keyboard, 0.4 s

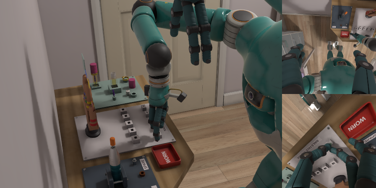R 27 651 962, 0 100 1, -39 1 -92, 19, tips 0 -3 143, 12 58 147, -12 7 145. L 76 276 697, 0 100 0, -25 0 97, 126, tips 0 75 145, 12 -74 147, -12 -74 147. Base. Camera 1484, -3 49 87, 100 5 0

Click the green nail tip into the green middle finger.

R> a12 r28 w2 x15
